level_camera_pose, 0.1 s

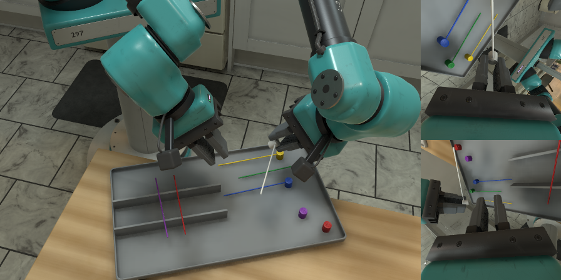R 9 538 437, 56 82 -13, -82 55 -15, 14. L 127 559 482, -57 75 34, -57 -66 49, 13. Camera 659, 0 76 65, 100 0 0
R502634359556582487418555485014 L532640371443575534443434549013

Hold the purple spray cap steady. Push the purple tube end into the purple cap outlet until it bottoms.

R499636359551585486414548483014 L534641369454582535444443560000
